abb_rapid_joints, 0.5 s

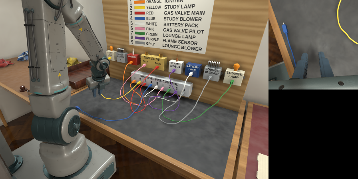R joints -24 7 -6 138 45 29 -94, 387 184 107, 12 38 -92, 96 -29 0, 22. Torso joints 453. Base. Camera -131 -440 528, 72 52 -46, 57 -82 -3
MoveAbsJ [-23.7,6.9,-5.9,137.9,45.3,28.7,-94.5], vmax, fine, tool0;
g_MoveTo 21.7;
Set_torso [453.4];
Set_base [0.0,0.0,0.0];

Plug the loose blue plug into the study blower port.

MoveAbsJ [-32.9,15.6,2.1,137.1,57.5,22.0,-105.8], vmax, fine, tool0;
Set_base [-0.1,0.0,0.0];
